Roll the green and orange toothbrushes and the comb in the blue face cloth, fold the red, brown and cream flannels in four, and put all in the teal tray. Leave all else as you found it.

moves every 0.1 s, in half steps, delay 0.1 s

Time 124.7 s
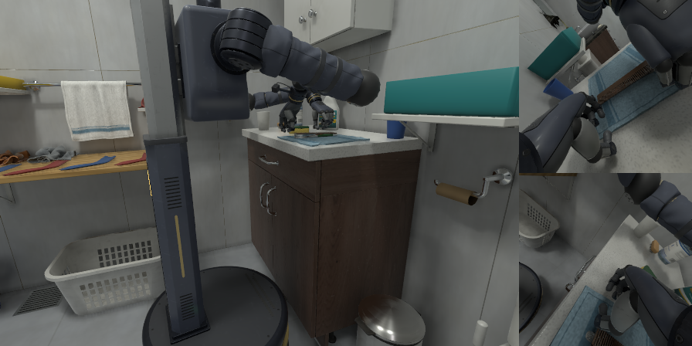C515 R529534518504599490462510592014t518526606i517567608m507544574r490540566l479539559e569495429 L568534534504599490463510592014t517474606i517432608m507457574r490460566l479461560e484501575

R499502502
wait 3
L500500500
R498502499 L500502500
R498504499 L500504500
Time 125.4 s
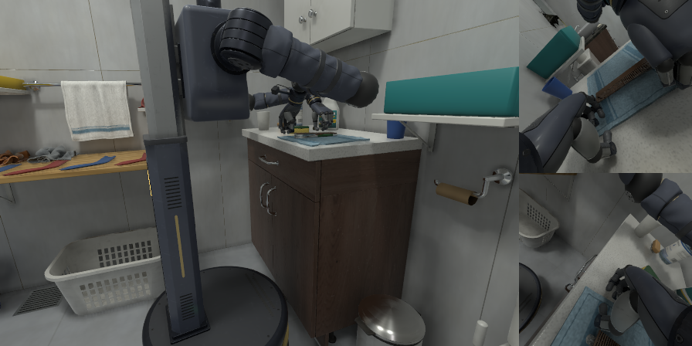C515 R529535518504599490462510592014t518526606i517567608m507544574r490540566l479539559e569496429 L568535535504599490463510592014t517474606i517432608m507457574r490460566l479461560e484501575

R498506499 L500508500
R497508500 L500510500
R497510500 L500510500
R497508500 L500508500
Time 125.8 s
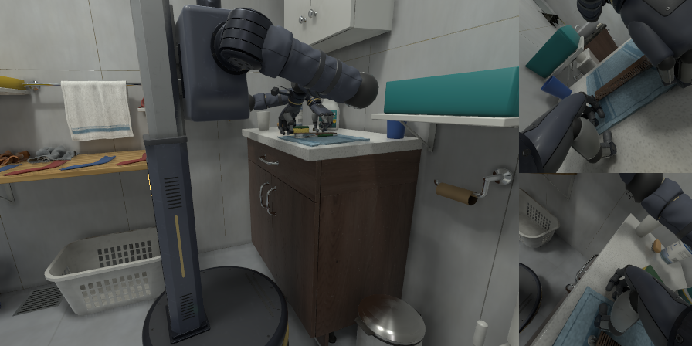C515 R528537518504599490462510592014t518526606i517567608m507544574r490540566l479539559e568497429 L568536535504599490463510592014t517474606i517432608m507457574r490460566l479461560e484502574

R500508500 L501508498
R500506500 L501506498500498500500
L500504500
hold
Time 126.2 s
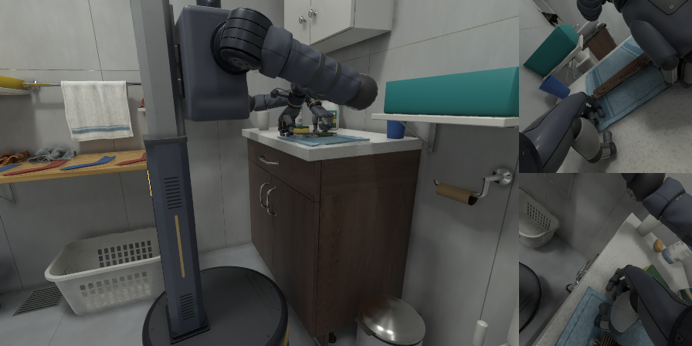C515 R528538519504599490462510592014t518526606i517567608m507544574r490540566l479539559e568497429 L568538535504599490462510592014t517474606i517432608m507457574r490460566l479461560e483502574

hold
hold
R498502499
L500502500
R500502500 L500504500
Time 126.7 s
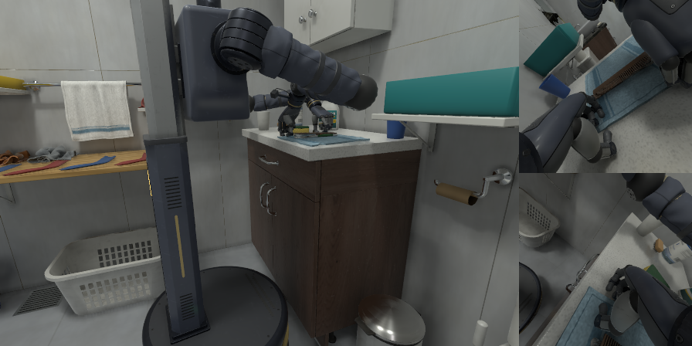C515 R528538518504599490462510592014t518526606i517567608m507544574r490540566l479539559e568497429 L568538535504599490462510592014t517474606i517432608m507457574r490460566l479461560e483502574

hold
L498504499
R501502498t500501500 Lt500498500i500502500
Rt499503499i500497499m500500499 L501504498i500502499l500500499
R501502496t500505498i501495498m500500497r500500497l500501498 L502502497t501495499i501505498m500500497r500500497l500500497
R502502494t500507498i501493498l501500497 L502502494t501493498i501507497
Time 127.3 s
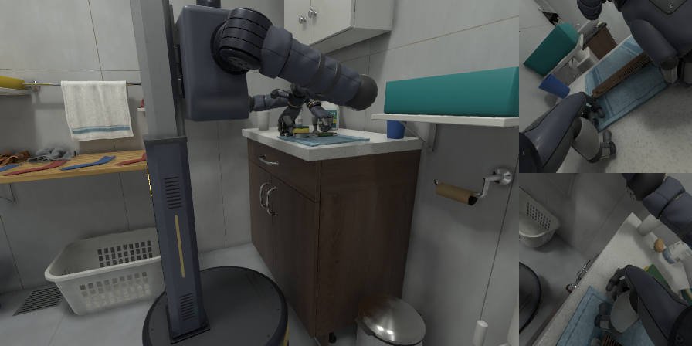C515 R528539518504599490462510592012t517528606i517566607m507544574r490540566l479539559e568498429 L568538535504599490462510592012t517473606i517434607m507457574r490460566l479461559e483502574

R504500495t501504499i501496499m500500497r500500497l501501497 L502502494t501496499i501504499m500500497r500500497l501500497
R501500496t500505499i500496499m500500497r500500497l501501498 L501502496t501495499i501504499m500500497r500500497l501499498
R500500497t500505499i500496499m500500497l501501498 L501500496t500496499i500504499m500500497l501499498
R501500496t500505499i500496499m500500497r500500497l500500498 L501502496t500496499m500500497r500500497l500500498
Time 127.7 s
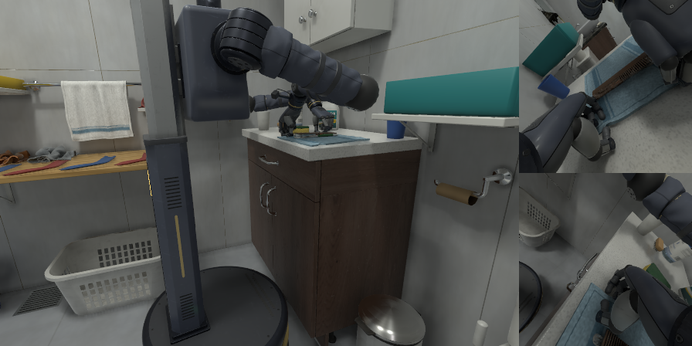C515 R528539517504599490462510592002t518534604i518560605m507544569r490540562l479540556e568498428 L569539533504599490462510592003t518466604i519439605m507457570r490460562l479460556e484503573

R504502495t501504499i501496499m500500497l500500498 L502504497t500496499i500504500m500500497l500500498
R504504495t501504499i501496499m500500497r500501497l500500498 L502504497t500495499i500504500m500500497r500499497l500500498
R501504496m500500497r500501497l500501498 L502502497i500504500m500500497r500499497l500499498
Rt500504499i500496500m500500497l500501498 Lt501495498i501504500m500500497l500499498
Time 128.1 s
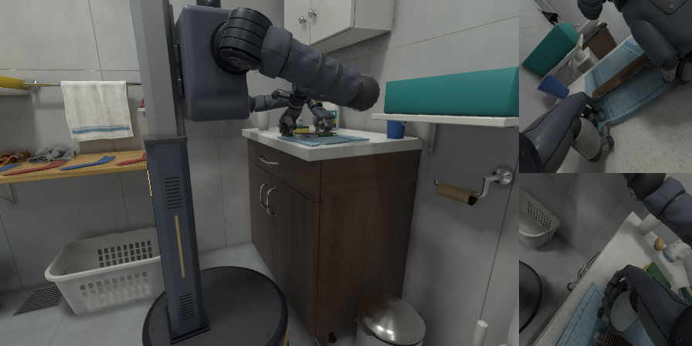C515 R529539516504599491462510592000t518538604i519556604m507544566r490541559l479540553e569498427 L569539533504599490462510592000t517464605i519443604m507457566r490459559l479460553e484503573

Rm500501498r500501498 L501504498t501495498i500503500m500499498r500499498
Rt501504499i500496500l500501499 Li500503500l500499499
Ri501496499m500501499r500501499 L500504500t501495498i500504500m500499499r500499499
Rt501505498i501496499r500501499 Lr500499499
R503504500
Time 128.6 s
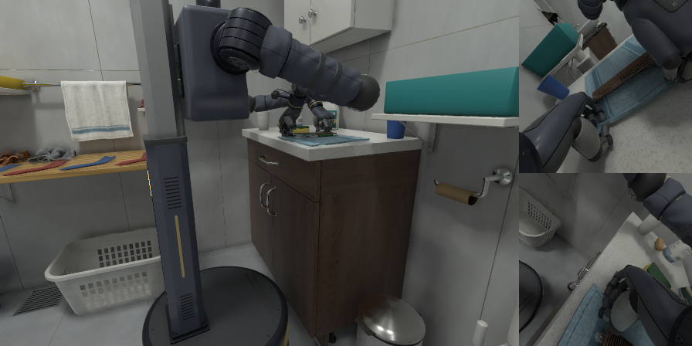C515 R529539516504599491462510592000t517539604i519555605m507545563r490542556l478542551e569498426 L569539532504599490462510592000t517462605i519445605m507455563r490458556l478458551e485503573

Ri500496499 Lt501494498
R503502500i500496499
Li501504499
Rt502506498i501496499 Lt501494497
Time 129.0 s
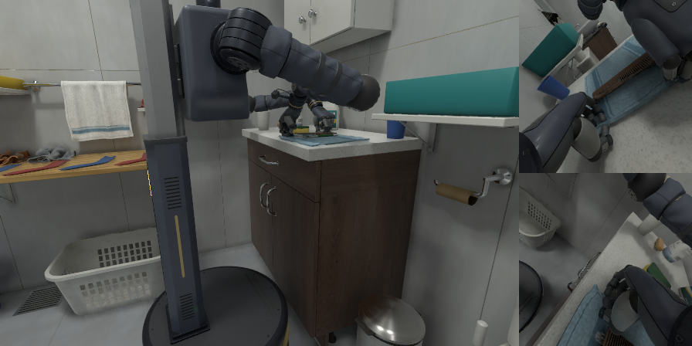C515 R529539516504599491462510592000t517539605i519554606m507545563r490543556l478542551e569498426 L569539532504599490462510592000t517462605i520445605m507455563r490458556l478458551e485503573

Li501505499
R502504501
hold
Ri500495498
hold
R503502500 L500504500
R503498500503502500500t502507497 L500500500502502501500
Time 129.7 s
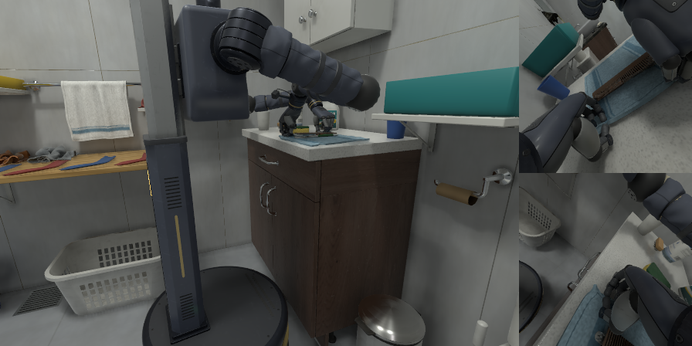C515 R529539516504599491462510592000t517539605i519554606m507545563r490543556l478542551e569498426 L569539532504599490462510592000t517462605i520445605m507455563r490458556l478458551e485503573

R503492500504502501500 L500494500503502502500t501493497
R504484498506500502500 L501486498506500502500
R504478495508500503500i501495498 L501478496508500503500
R503476492509500504500 L501474491509502504500i500505498
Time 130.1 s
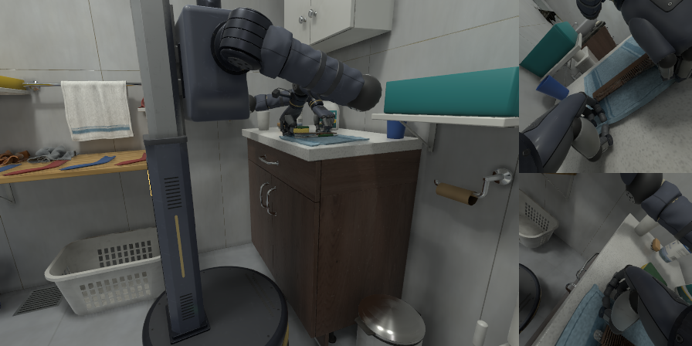C515 R529536516502600495463506593000t517539605i519554606m507545563r490543556l478542551e569498424 L569536532502600494463506593000t517462606i519445606m507455563r490458556l478458551e486501573

R505478489512500504500 L502474487510502503500t501492496
R505480486512500504500t502507497 L503476485512500504500
R505480486509500504500 L503478485513500507500
R505480486509500504500 L504478484512500504500i501506498
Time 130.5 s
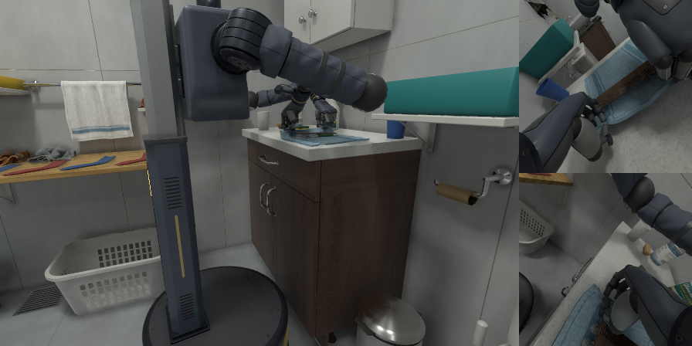C515 R530531514500600503463497593000t517539606i519554607m507545563r490543556l478542551e570498418 L569532530499600502463498593000t517462606i519445606m507455563r490458556l478458551e490497572

R506482485511500505500i501494497 L507480480512500504500
R506486482514500505500t502507496 L506484477513500507500
R507488480514500505500 L506484477514500505500
R508488479511500505500 L506486477514500505500
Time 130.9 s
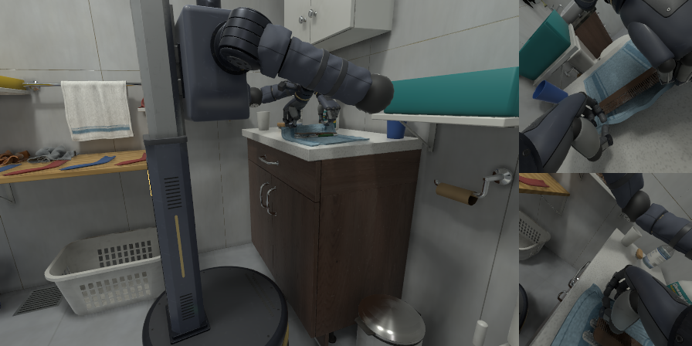C515 R532527510496599513463486592000t517540606i519554607m507545563r490543556l478542551e571500409 L571527525495599513463486592000t517463607i519446606m507455563r490458556l478458551e496493570

R507490480511500505500 L507488480512500504500
R506492485509500504500 L506490482509500504500
R505494489508500503500 L503492485506500502500
R502496494 L501496491503500502500
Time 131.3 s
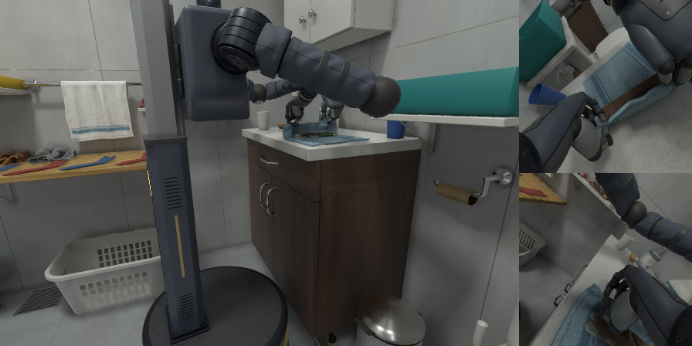C515 R533525507493598519464479591000t517540606i519554607m507545563r490543556l478542551e570501402 L572525522492598520464479591000t517463607i519446606m507455563r490458556l478458551e501490567

R500500497502500501500 L501498496502500501500
R500500500
hold
hold
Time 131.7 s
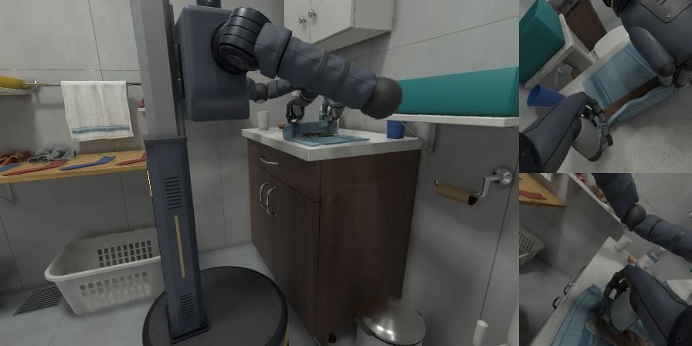C515 R533525506492597521464478591000t517540606i519554607m507545563r490543556l478542551e570502401 L572525521492597521464477591000t517463607i519446606m507455563r490458556l478458551e501490566

R500500497 L501500498502500501500
R501500496504500501500 L502502497504500501500
R503502490508500503500 L504502491508500503500
R503502485511500505500 L506504485511500505500
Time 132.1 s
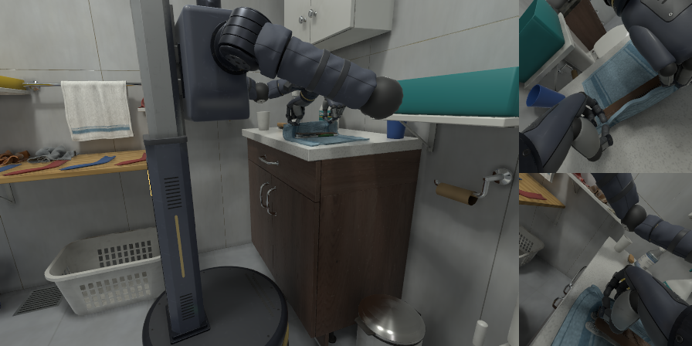C515 R533525506492597523464476590000t517540606i519554607m507545563r490543556l478542551e569502398 L572525521491597523464475590000t517463607i519446606m507455563r490458556l478458551e503489565

R506504482514500505500 L507506480515500506500
R506504482515500506500 L508506479516500504500
R504506481515498506500 L508506479515500506500
R504506481514500505500 L507508480515500506500
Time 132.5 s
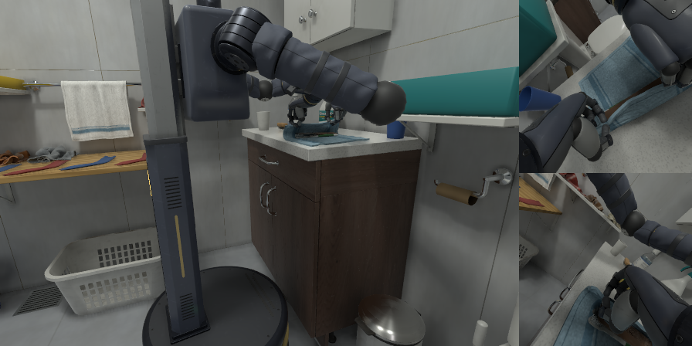C515 R534526502487594533465465587000t517540606i519554607m507545563r490543556l478542551e566506389 L574526517487593533465464587000t517463607i519446606m507455563r490458556l478458551e509487560

R504508484513500507500 L507510480516500504500t501491495
R505510486513500507500 L506514482515500506500
R504512488512500504500 L506516482515500506500
R504512488512500504500 L504516484514500505500
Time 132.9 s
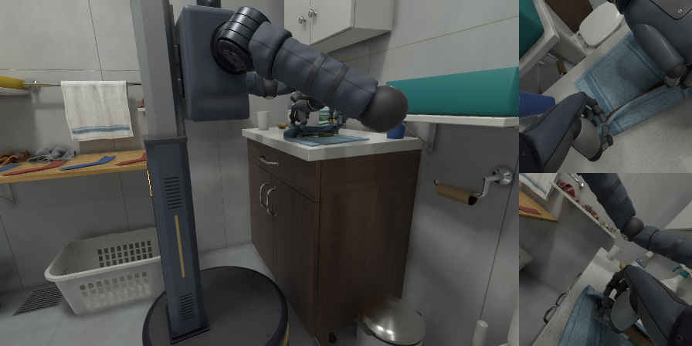C515 R535528499483589543467454582000t517540605i519554607m507545563r490543556l478542551e563508382 L575529513482587545468451581000t517463607i519446606m507455563r490458556l478458551e514485553

R504510488511500505500 L505514486512500504500
R504508491509500504500 L504512488512500504500
R502506494 L504508491508500503500
R500504497503500502500 L501506496504500501500
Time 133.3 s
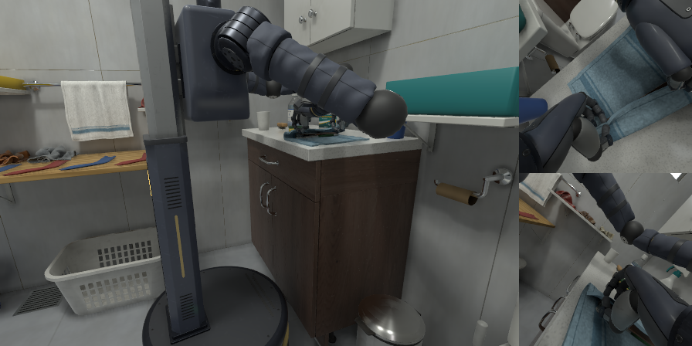C515 R536530497481585548468448579000t517540605i519554607m507545563r490543556l478542551e560510377 L576531510479583552469444577000t517463607i519446606m507455563r490458556l478458551e517485548

R498502499502500501500
L500500500
R500500500
hold
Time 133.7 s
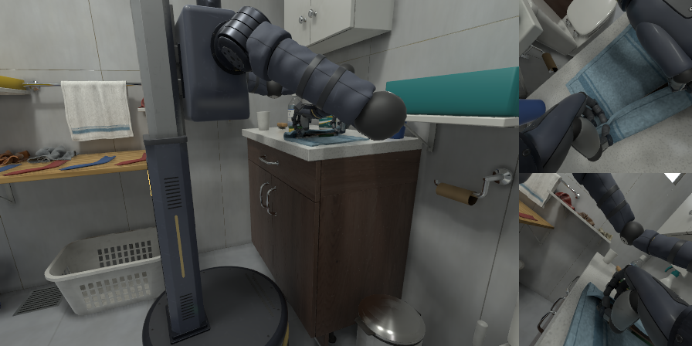C515 R536530497481585549468447579000t517540605i519554607m507545563r490543556l478542551e559510377 L576532510479582553469443576000t517463607i519446606m507455563r490458556l478458551e518485548

Rt502507497
Rt501503498i500497498m500499503r500499502l500499501 Lt501494496i500502499m500500502r500500502l500501501
Rt501497500i499504500m500499506r500498506l501499503 Lt500501498i499496501m500502507r500502506l500501502
Rt501492501i499508501m499499510l501498507 Lt500505499i499492502m499500508l501502507
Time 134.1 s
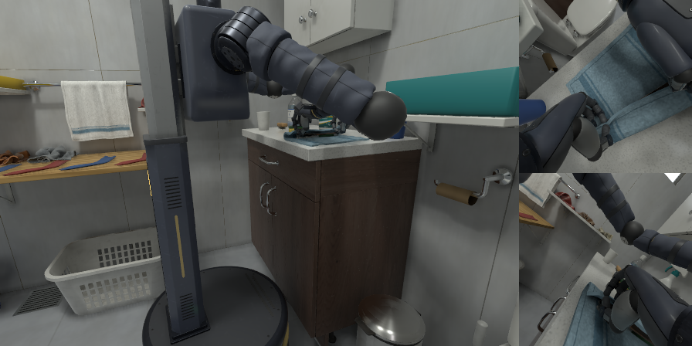C515 R536530497481585549468447579000t517540605i519554607m507544564r490542557l478541552e559510377 L577532510479582553469443576000t517463607i519446606m507456564r490458557l478459552e518485548

Rt501491501i499509501l501498506 Lt501506500i499492502m499500505r500501507
Rt500494501r500500502 Lt500505501m500500502
Ri500502500m500500502r500500502l500499502 Lm500500502r500500502l500501502
Rr500500502l500500502 Lm500500502r500500502
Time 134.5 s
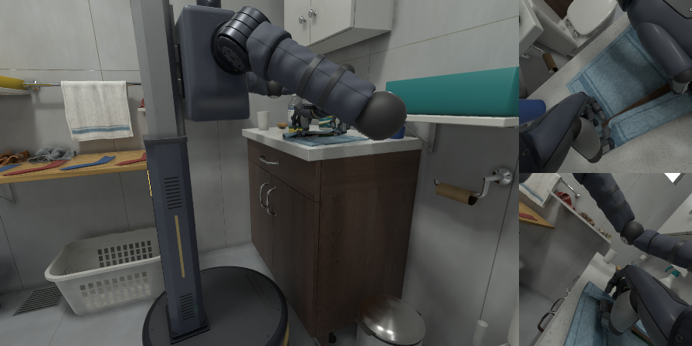C515 R536530497481585549468447579007t518531606i518563608m506544573r490541562l479539558e559510377 L577532510479582553469443576006t518468606i518437608m506456571r490459565l479460558e518485548

Rm500500501r500500502 Lm500500503l500500501
Rr500500502 Lm500500502
Rr500500502 Lm500500502
hold
hold
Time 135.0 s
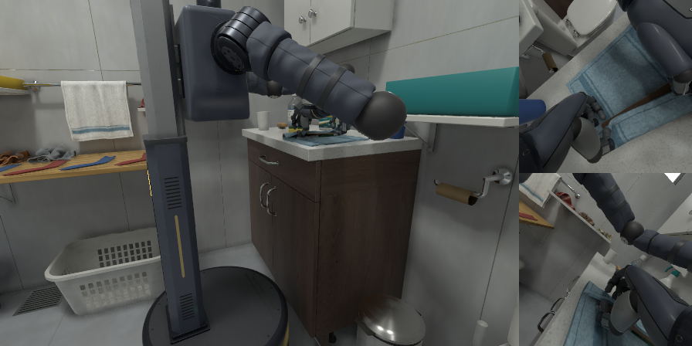C515 R536530497481585549468447579007t517531606i518563608m506543574r490540566l479539560e559510377 L577532510479582553469443576007t517469607i518437608m506457574r490459566l479461559e518485548

hold
R502496497 L501496496
R503492492 L501492491499500502500
R506488482498500499500 L504488484497500500500
R508484471497500498500t500496500i499504500 L508484476496500499500t500504500i499496500
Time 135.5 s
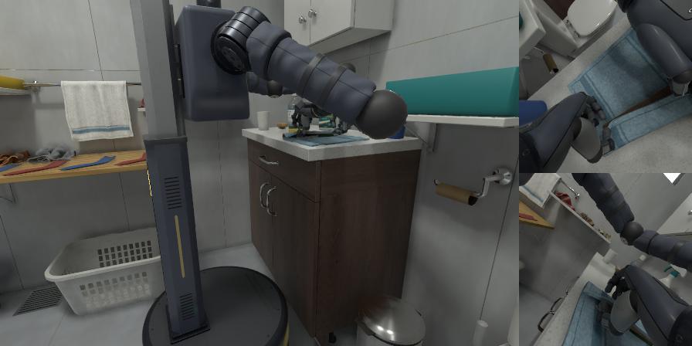C515 R537528494481585548468448579007t517531606i518563608m506543574r490540566l479539560e559509375 L577530508479583552469444577007t517469607i518437608m506457574r490459566l479461559e519484547

R513484465492500497500t500495501 L512482467491500496500t500505501e508490489
R516488460488498496500t500496500 L514486463485498494500t500504500
R516494457486498495500 L515490462481498492500
R516496457485498494500e503464472 L515492459479500492500
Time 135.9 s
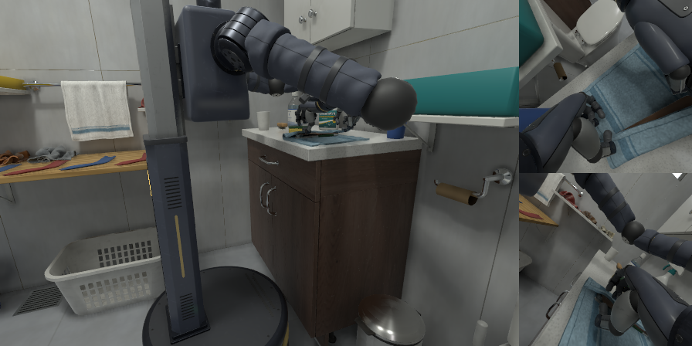C515 R540526486483589542466455583014t518527607i517567608m506543574r490540566l479539560e559503368 L580527500482588543466453582013t517473607i517433608m506456574r490459566l479461559e520484544

R517498456482498494500 L515494459477500491500
R517498456480500493500 L515496459477498491500
R519500457483500493500 L514498461477498491500
R518504458483498493500 L515500462477500491500
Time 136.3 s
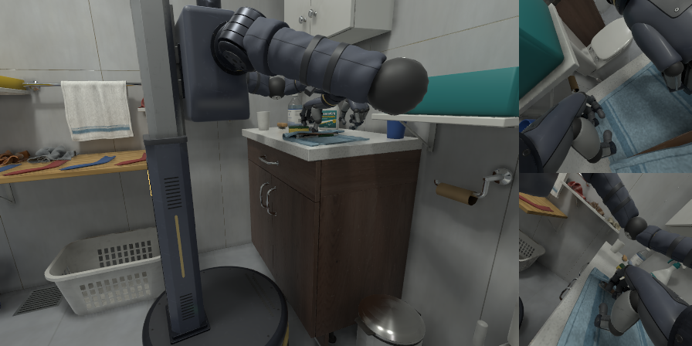C515 R544526476488595530464468588014t518527606i517567608m506543574r490540566l479539560e559496363 L584527490488595527463470588014t517473607i517433608m506456574r490459566l479461559e520487543

R515508459482498494500 L514506463481500492500
R515512459480498493500 L514510463483498493500
R516516460483498493500 L513516465486498495500
R516520464485500494500 L511522471489498495500
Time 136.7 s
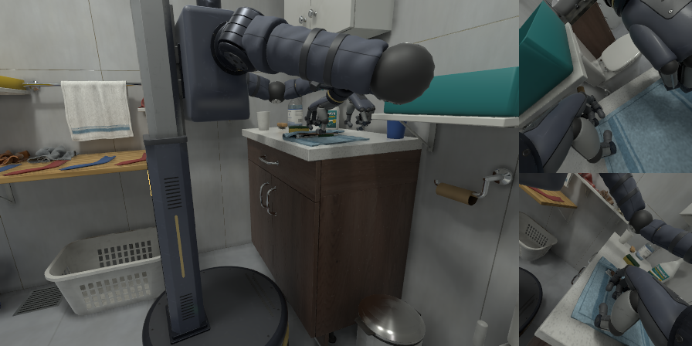C515 R548529466493598517461482590014t518527606i517567608m506543574r490540566l479539560e558492359 L587529482493599515462484591014t517473607i517433608m506456574r490459566l479461559e520492540

R511526471486500495500 L509526477491500496500
R507526480491500496500 L507524483494500498500
R504520488 L503520490
R502512494 L502514494498500499500
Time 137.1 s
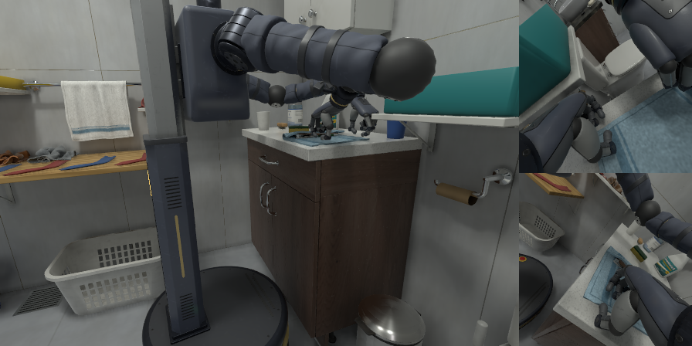C515 R550534461496599510461489591014t518527606i517567608m506543574r490540566l479539560e557492357 L589534477494599510461489591014t517473607i517433608m506456574r490459566l479461559e520496538

hold
R500502500
R500500500
hold
hold
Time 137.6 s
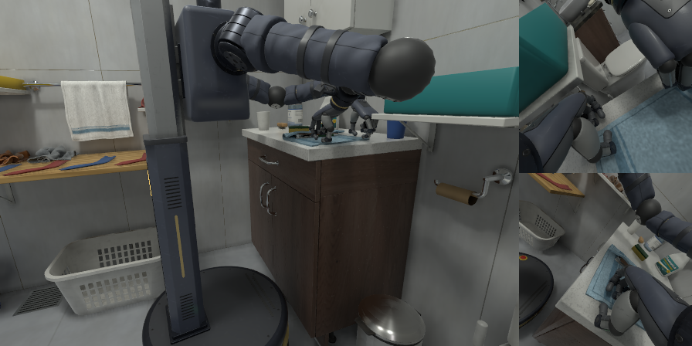C515 R550535461496599510461489591014t518527606i517567608m506543574r490540566l479539560e557492356 L589535477495599509461489591014t517473607i517433608m506456574r490459566l479461559e519496538

R500500500
R500502500 L499502502
R500506500 L499506502
R499508502498500499500 L500508500
R497508500 L500508500501500498500
R498508499 L498508499
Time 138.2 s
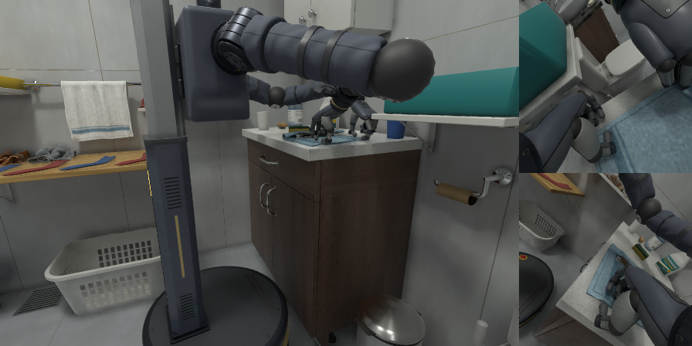C515 R550536461496599509461490591014t518527606i517567608m506543574r490540566l479539560e557492357 L589536477495599510461489591014t517473607i517433608m506456574r490459566l479461559e519497538

R500508500 L499508502
R499508502 L499508502
R499506502
L500502500
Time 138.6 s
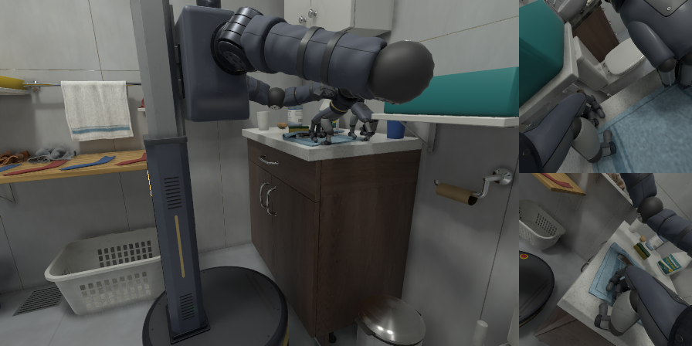C515 R550538461496599509461490591014t518527606i517567608m506543574r490540566l479539560e556493357 L589538477496599510461489591014t517473607i517433608m506456574r490459566l479461559e519498538

R500500500
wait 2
R500500500
R500502500 L500502500
hold
R500500500500498500500
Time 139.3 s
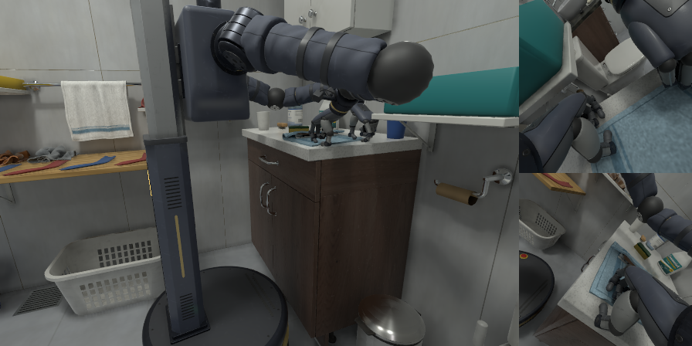C515 R550538461496599509461490591014t518527606i517567608m506543574r490540566l479539560e556493357 L589538477496599510461489591014t517474607i517433608m506456574r490459566l479461559e519498538

R500500500 L500502500i500499500
R500502500 L500504500
R499502502t500502499i501498499 L499504502t500498499i500502499
R499502504t500504499i501495498m500500498r500500498l500500498 L498502503t500495499i500504499m500500498r500500498l500500499
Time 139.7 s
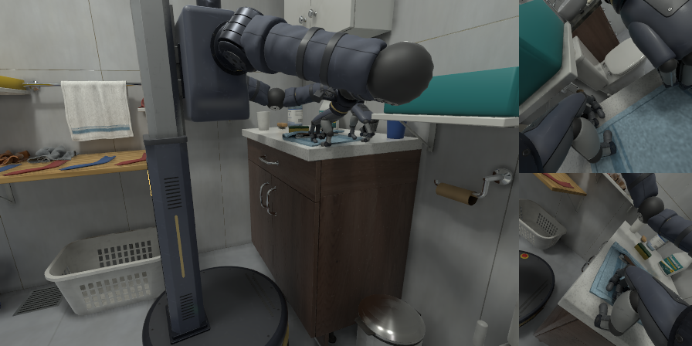C515 R550539461496599509460490591013t518527606i517567608m506543574r490540566l479539560e556493357 L589538477496599510461489591013t517473606i517433607m506456574r490459566l479461559e519498538

R499500504t500501500i500499500m500500501r500499500l501500500 L496502505t500493498i501506498m500500497r500500497l501500497
R498500503t500502500i500498500m500500499r500500499l500500499 L498502506t500493498i501506498m500500497
R498500503t500501501i500498501m500500501r500500501l500500501 L499500504t501496499i501504499m500500497r500500497l501499497
R496500505i500499500 L498500503t501496499i501504499m500500497r500500497
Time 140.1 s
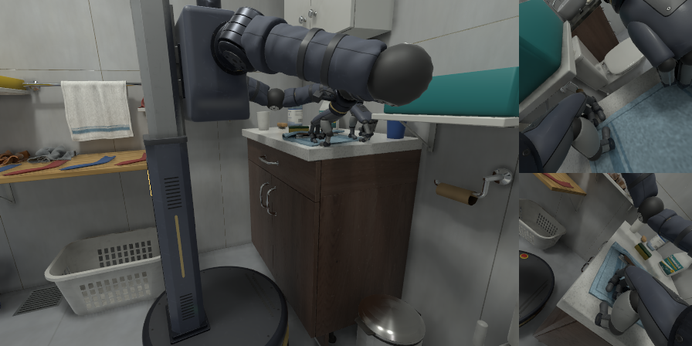C515 R549539462496599509460490591008t518530606i518563607m506543573r490540565l479539559e557494358 L589539479496599510461489591002t518466604i519440605m506456570r490459562l479460556e518498539

R498502506t500503499i500497499m501500500r499500500l500500499 L498500503t501496499i501504499m500500497l500500498
Rt501506497i501494497m500500497r500500497l501500497 L498502506t500496499i500504500m500500497r500500497l500500498
R498500503t501507497i501493497 L498502506t500496499i500504500m500500497l500500498
R496500505t501506498i501494498m500500497r500500497l501501497 L498502503t500496499i500504500m500500497r500500497l500499498
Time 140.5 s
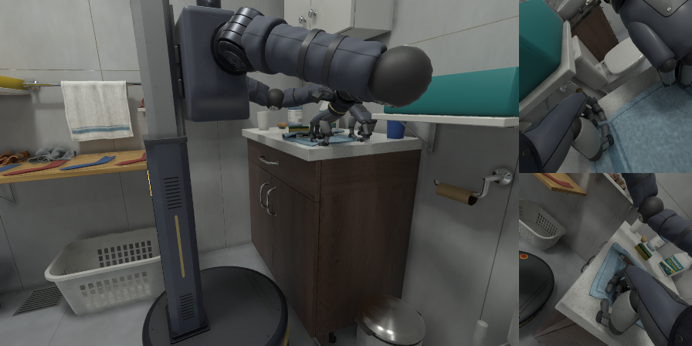C515 R549539463496599509460490591000t518536604i519557605m506543571r490540563l479539557e557494359 L588539479496599510461489591000t518462604i519444605m506456566r491460559l479460553e518499539

Rt500504499m500500497r500500497 L498502503i501504499m500500497l500499498
R500502503t500503499i500497500m500500497l500500498 Lt500496499i501505499m500499498r499499498
Rt500503499i500497500m500500497r500500497l500500498 Lt500495499m500499498l500499499
Rt500504499i500496500m500500497l500500498 Ll500499499
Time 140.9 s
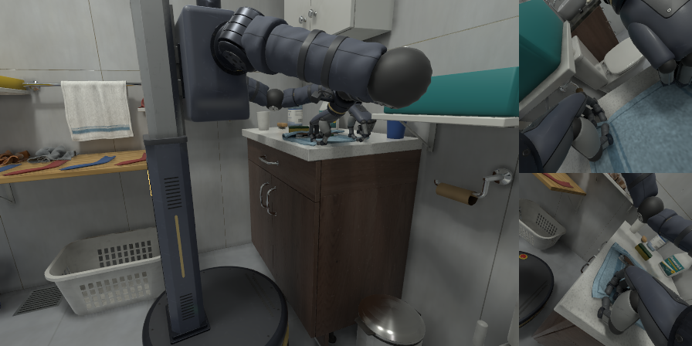C515 R549539463496599509460490591000t518538604i519555605m506543567r490540560l479540554e557494359 L588539480496599510461489591000t518461605i519444606m506456563r490459557l478459552e517499540

Ri500496499m500500497r500501497l500501498 Lt500495498i500506498m500499499r500499499
R500502500t501505499i501495499m500500497l500501498 Lt500495498
Rm500501498 Li501506498r500499499
Rr500501499l500501499 Lt500494498r500499499
Rt500506498m500501499l500501499
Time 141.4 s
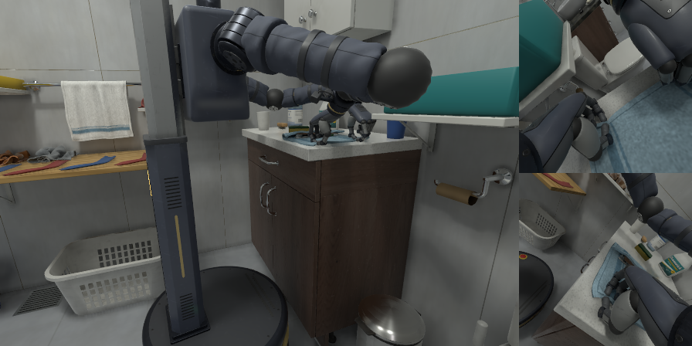C515 R549539463496599509460490591000t518539605i519555606m506544563r490542557l478542551e557494359 L588539480496599510461489591000t518461605i519444607m506455562r490457556l478458551e517499540

Ri500495498m500501499r499501499
Rr499501499
Ri501494498
Rr500501499
hold
Rt501506497
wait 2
R500498500 L500500503498500499500
R499492502498502499500 L502496504
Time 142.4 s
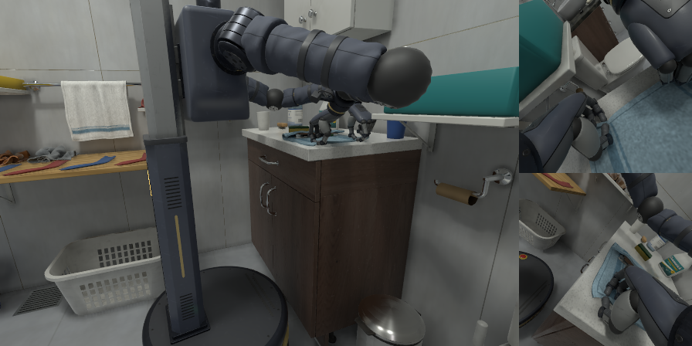C515 R549539463496599509460490591000t518539605i519554607m506545563r490543556l478542551e558494359 L588538480496599510461490591000t518461605i519444607m506455562r490457556l478458551e517499540

R499484504496504499500 L501486506496502499500i501507497
R497474508496504499500t501507497i501494497 L500474507494504498500
R495466511494504498500 L499466509494502498500
R495462514492502497500 L496464512494502498500t501493497
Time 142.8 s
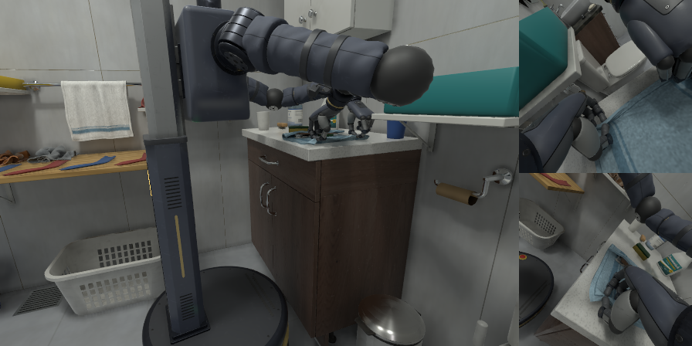C515 R548533464497600506463494593000t518539606i519554607m506545563r490543556l478542551e560493362 L588534481497600506462494592000t518461605i519445607m506455562r490457556l478458551e517498542

R496462516494500498500 L495464514494500498500
R494462518494500498500 L496466516494500498500
R493462520494500498500 L496464516494500498500
R493464520495500496500 L494466518495500496500
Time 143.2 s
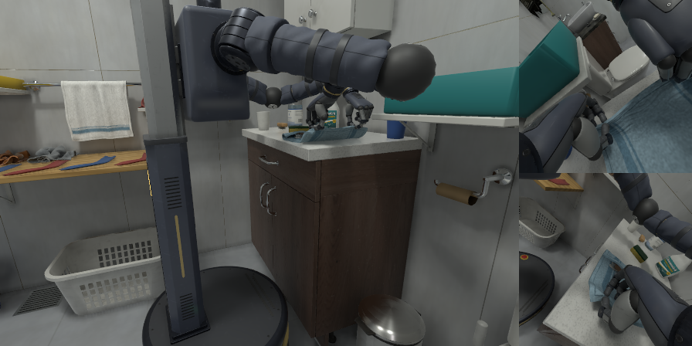C515 R547524469499600501463499593000t518539606i519554607m506545563r490543556l478542551e565491369 L587525485500600501462499593000t518461606i519444607m506455562r490457556l478458551e515496546

R492466521494500498500 L493468520494500498500
R491468523494500498500 L492470521494500498500
R491468526494500498500 L491472523494500498500
R492470529494500498500 L490472525494500498500
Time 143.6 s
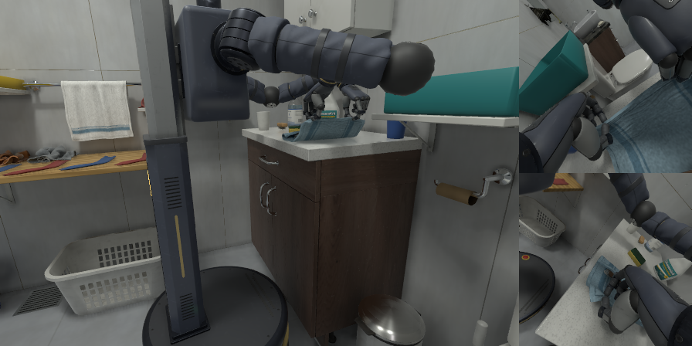C515 R546518473501600497463503593000t518539606i519554607m506545563r490543556l478542551e570488378 L585519489501600497462503593000t518461606i519444607m506455562r490457556l478458551e513495550

R490470527494500498500 L491472526494500498500
R490470527495500496500 L491472526494500498500
R489472529494500495500 L490476527494500498500
R489476532492500497500 L491478530494500498500
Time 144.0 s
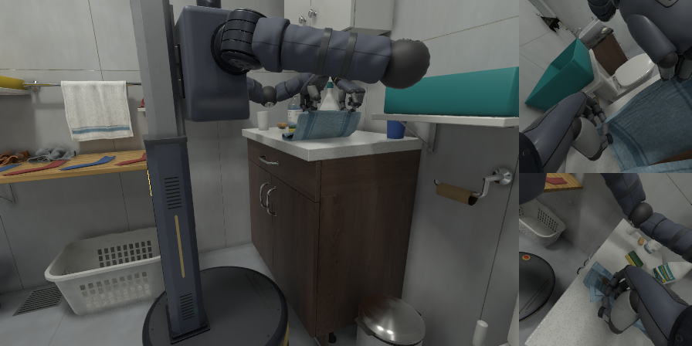C515 R544511479503600492463509593000t518539606i519554607m506545563r490543556l478542551e574484389 L584513494503600492462508592000t518461606i519444607m506455562r490457556l478458551e510495555

R487480535494500498500 L488482533492500497500
R487482535494500498500 L487484535492500497500
R488484538492500497500 L487486535492500497500e479498526
R488486538492500497500 L490484535494500498500
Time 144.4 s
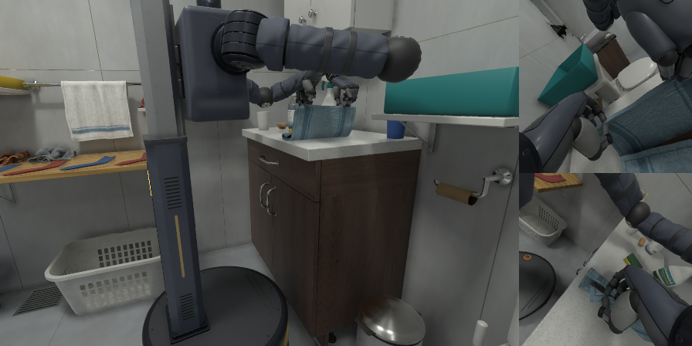C515 R541507487505599487463514592000t518539606i519554607m506545563r490543556l478542551e576480402 L581509502506599487463515592000t518461606i519444607m506455562r490457556l478458551e505495560

R488486533495500496500 L489486532494500498500
R490488527495500496500 L490490527494500498500
R493492520 L493492520496500499500
R495496511498500499500 L496496509
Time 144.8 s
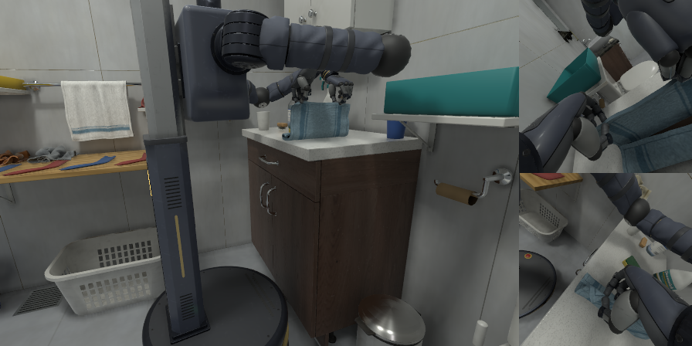C515 R539505493507598483464519591000t518539606i519554607m506545563r490543556l478542551e576477411 L579507508507598483463519591000t518461606i519444607m506455562r490457556l478458551e502495564

L498498503
R500498500
L500500500
hold
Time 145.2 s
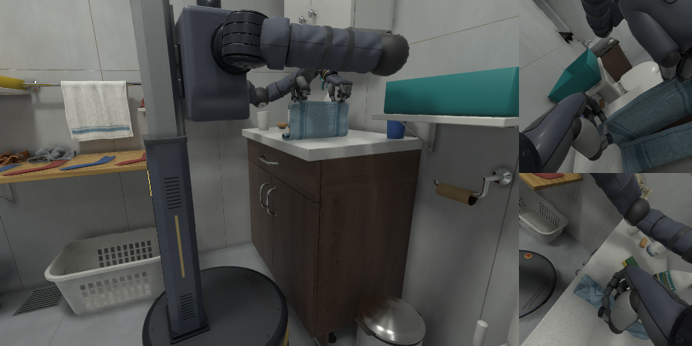C515 R539504493507598482464519591000t518539606i519554607m506545563r490543556l478542551e576477412 L579507508507598483463519591000t518461606i519444607m506455562r490457556l478458551e502495564

hold
R500500500
hold
hold
